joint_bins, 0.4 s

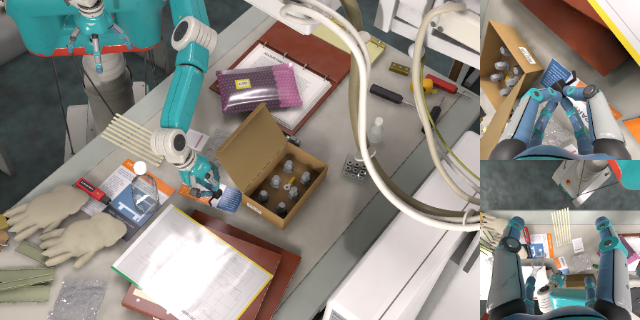R joints 147 16 -98 48 145 -101 -29, 412 72 348, 0 0 -100, 0 100 0, 126, tips 0 -73 123, 72 0 123, 0 72 123, -72 0 123. L joints 109 33 -123 45 -73 78 -12, 665 329 62, 10 47 -88, 78 -59 -23, 16, tips 0 15 122, 5 0 117, 0 -14 122, -10 0 120. Torso joints 269. Camera 1661 295 1631, -57 6 -82, 9 100 1

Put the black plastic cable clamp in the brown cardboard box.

128 128 128 128 128 128 128 255 128 128 128 128 128 128 128 128 128 128 128 128 123 126 146 93 132 116 51 1 128 128 128 126 128 128 127 128 128 128 128 128 128
